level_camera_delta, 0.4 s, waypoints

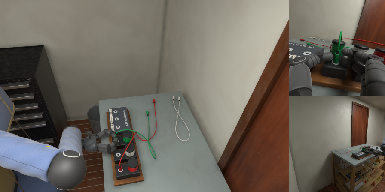R -126 978 720, 97 1 25, 25 -12 -96, 20, tips 0 -22 159, 15 21 160, -15 20 160. Base. Camera 1056, 2 67 74, 100 -3 0

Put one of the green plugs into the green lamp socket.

R488492497498500505503t500499500i500500500m500503500
